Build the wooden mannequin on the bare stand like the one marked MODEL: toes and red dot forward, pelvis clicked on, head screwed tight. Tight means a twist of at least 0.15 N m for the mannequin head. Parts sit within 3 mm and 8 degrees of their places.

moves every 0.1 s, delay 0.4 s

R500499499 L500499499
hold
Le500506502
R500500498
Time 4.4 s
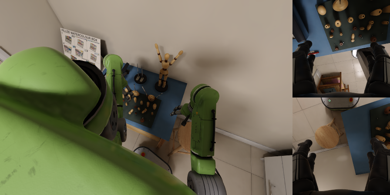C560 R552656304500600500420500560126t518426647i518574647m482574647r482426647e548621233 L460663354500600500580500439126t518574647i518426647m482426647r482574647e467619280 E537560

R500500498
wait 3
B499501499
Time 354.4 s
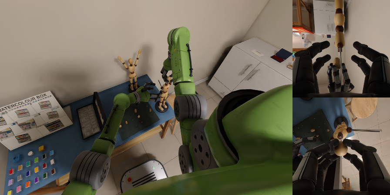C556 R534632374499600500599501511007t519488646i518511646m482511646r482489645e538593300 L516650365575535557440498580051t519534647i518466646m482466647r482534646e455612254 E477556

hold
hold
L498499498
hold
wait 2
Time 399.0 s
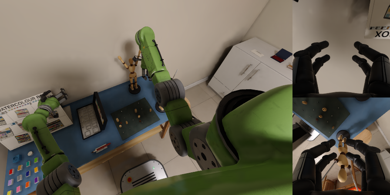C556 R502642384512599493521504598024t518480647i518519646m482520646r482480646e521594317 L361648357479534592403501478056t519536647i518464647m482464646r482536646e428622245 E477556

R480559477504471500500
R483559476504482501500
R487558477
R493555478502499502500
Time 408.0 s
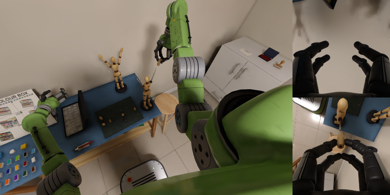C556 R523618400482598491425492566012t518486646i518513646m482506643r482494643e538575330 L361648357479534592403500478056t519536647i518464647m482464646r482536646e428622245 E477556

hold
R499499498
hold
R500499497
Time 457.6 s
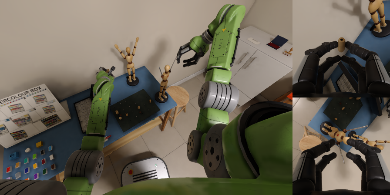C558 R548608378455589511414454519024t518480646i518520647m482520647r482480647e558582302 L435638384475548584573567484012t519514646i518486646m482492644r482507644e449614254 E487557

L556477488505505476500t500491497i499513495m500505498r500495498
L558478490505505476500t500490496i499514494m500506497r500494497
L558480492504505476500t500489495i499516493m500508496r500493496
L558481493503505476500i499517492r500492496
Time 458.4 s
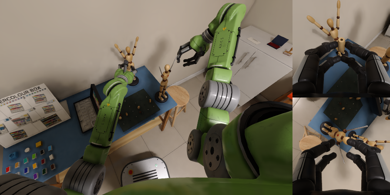C558 R548607378455589511414454519024t518480646i518520647m482520647r482480647e558581303 L476620376510540591596519481012t519514646i518486646m482494643r482506643e452613245 E487557

L532489491502501487500t500490496i499516493m500507497r500494497
L518495495501501493500t500493497i499511496m500502499r500498499
L508499497t500495499i499507498m500499501r500502501
Li499507498
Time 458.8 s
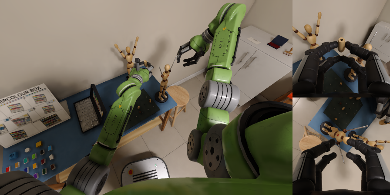C558 R548607378455589511414454519024t518480646i518520647m482520647r482480647e558581303 L500613372526531592597489476011t519514646i518486646m482494643r482506643e454613246 E487557

Lt500495498i499507497
Li499508497
Li499508497
Li499508497
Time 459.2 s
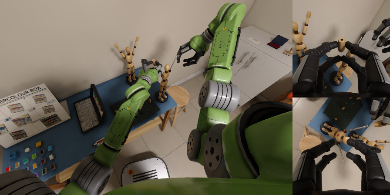C558 R548607378455589511414453519024t518480646i518520647m482520647r482480647e557581303 L510610371531526592594477475012t519514646i518486646m482493644r482507644e456614247 E487557

L498499499i499508497
Li499508497
Li499508497
Li499508497
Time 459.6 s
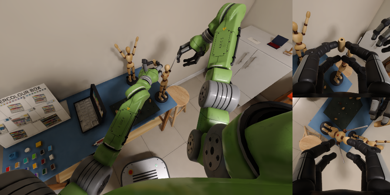C558 R548607378455589511414453519024t518480646i518520647m482520647r482480647e558581303 L510610370531526592594477475012t519515646i518486646m482492644r482508644e456614247 E487557

Li499508497
Li499508497
L505499497i499508497
L513500495501499501500i499508497
L515502496i499508497
L510505498i499508497
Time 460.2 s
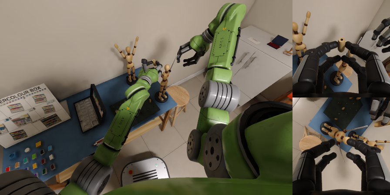C558 R548607378455589511414453519024t518480646i518520647m482520647r482480647e558581303 L510610371531526592594477475012t519515646i518486646m482492644r482508644e456614247 E487557

L504504499i499508497
Li498508497
Li498508497
Li498508497
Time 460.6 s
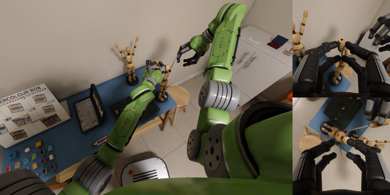C558 R548607378455589511414454519024t518480646i518520647m482520647r482480647e558581303 L515610370530525592594478476012t519515646i518486646m482492644r482508644e457614248 E487557

Li498508497
L500501499i498508497
L501502499i498508497
L501504499i498508497
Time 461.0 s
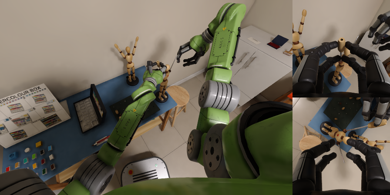C558 R548607378455589511414454519024t518480646i518520647m482520647r482480647e558581303 L515611370530525592594478476012t519515646i518486646m482492644r482508644e458614248 E487557

L500504500i498508497
L500503500i498508497
L500501499i498508497
Li498508497
Li498508497
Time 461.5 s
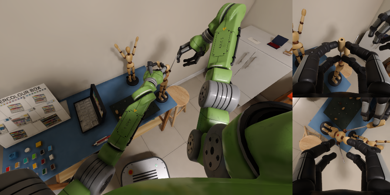C558 R548607378455589511414453519024t518480646i518520647m482520647r482480647e558581303 L516612370530525592594478476012t519515646i518486646m482492644r482508644e458615248 E487557

Li498508497
L501504500i498508497
L503513502i498508497
L506522505i498508497
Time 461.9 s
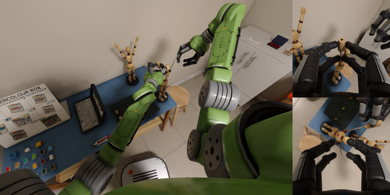C558 R548607378455589511414453519024t518480646i518520647m482520647r482480647e558581303 L516614370530525592594478476012t519515646i518486646m482492644r482508644e458615248 E487557

L507528506i498508497
L508529507i498508497
L508530506i498508497
L508527505i498508497
L506523504i498508497
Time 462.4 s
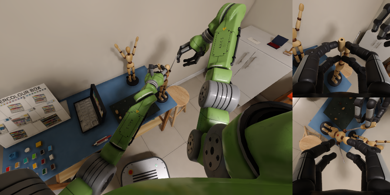C558 R548607378455589511414454519024t518480646i518520647m482520647r482480647e558581303 L517619372530526592594478476012t519515646i518486646m482492644r482508644e459617249 E487557

L504517503i498508497
L502511501i498508497
L501505500i498508497
Li498508497
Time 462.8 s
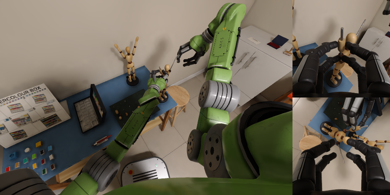C558 R548607378455589511414454519024t518480646i518520647m482520647r482480647e558581302 L521631375530525592594478476012t519515646i518486646m482492644r482508644e461620252 E487557

Li498508497
Li498508497
Li498507497
Lt500498499i499504499
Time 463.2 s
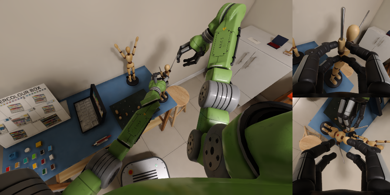C558 R548607378455589511414453519024t518480646i518520647m482520647r482480647e557581302 L523636376530525592594478476012t519515646i518486646m482492644r482508644e462622253 E487557

Lt500501500i500499500
Lm500499500r500501500
Lt500501500i500498500m500498500r500502500
Lt500502500i500498500m500497500r500503500
Lt500504500i500497500m500496500r500504500
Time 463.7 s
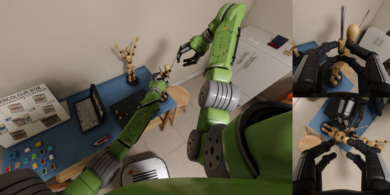C558 R548607378455589511414453519024t518480646i518520647m482520647r482480647e558581302 L523636376530525592594478476013t519515646i518486646m482492644r482508644e462622253 E487557

Li500497500m500493501r500507501
Lt500502500i500497500m500492502r500508502
Lm500493502r500507502
Lm500495501r500505501
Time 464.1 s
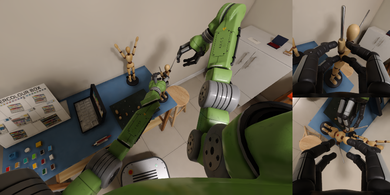C558 R548607378455589511414453519024t518480646i518520647m482520647r482480647e558581302 L523636376530525592594478476017t519517647i518483647m482490644r482510644e462622253 E487557

L497492497
L494481494
L491470491
L488462489
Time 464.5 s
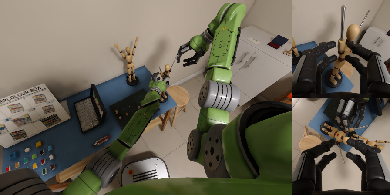C558 R548607378455589511414453519024t518480646i518520647m482520647r482480647e558581302 L523636376530525592594478476023t519520647i518480647m482482646r482518646e462622253 E487557

L487458488
L486457488t500501500m500499500r500501500
L481459490499500497500t500506500i500494500m500493500r500507500
L471462493497500493500t500512500i500488500m500488500r500512500
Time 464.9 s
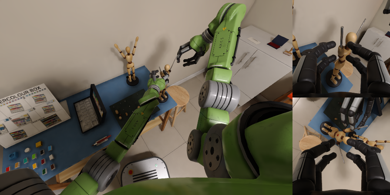C558 R548607378455589511414453519024t518480646i518520647m482520647r482480647e557581302 L520628374530525592594478475024t519520647i518480647m482481646r482519646e460620251 E487557

L457468496495500489500t500516500i500483500m500483500r500517500
L445474499494499485500t500518500i500482500m500482500r500518500
L437480501494497484500t500518500i500481500m500481500r500519500
L434485501494496483500t500518500i500481500m500481500r500519500
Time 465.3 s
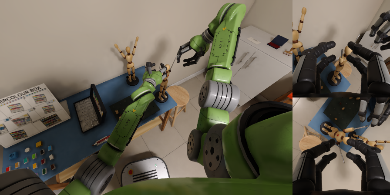C558 R548607378455588511414453519024t518480646i518520647m482520647r482480647e558581303 L513611370531525592594475475029t519523647i518478647m482478646r482523646e457616248 E487557

L435489500494496483500t500518500i500481500m500481500r500519500
L434491500494496483500t500518500i500481500m500481500r500519500
L433494498494496483500t500518500i500481500m500481500r500519500
L434497497494496483500t500513500i500484499m500484500r500516500
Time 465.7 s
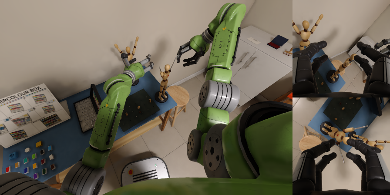C558 R548607378455588511414453519024t518480646i518520647m482520647r482480647e558581303 L491601370534526590587455480072t519545647i518457647m482457647r482543647e452612244 E487557

L434500495494496482500
L434502493495496482500t500506500
L434504491495496482500t500503500
L434505489496496483500t500501500
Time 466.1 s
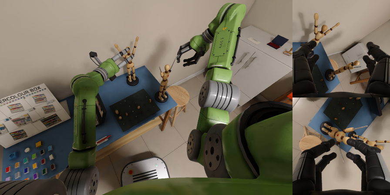C558 R548607378455588511414453519024t518480646i518520647m482520647r482480647e558581303 L464599370536526590574433490119t519568647i518433647m482433647r482567647e448611242 E487557

L434504486496496483500
L435504484496496483500
L438500484497497486500
L443498485498499492500
